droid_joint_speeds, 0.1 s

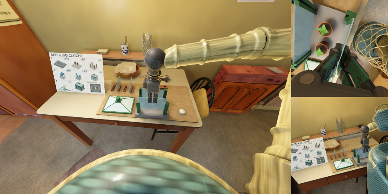R joints 118 32 78 128 111 79 1, 502 2 917, 0 0 -100, -100 -1 0, 3. Torso joints 470. Camera 131 7 1320, 69 7 -72, 9 -100 0

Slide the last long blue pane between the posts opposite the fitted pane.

[-0.09, -0.05, -0.13, 0.05, -0.19, -0.11, 0.08, 1.00, 0.000]
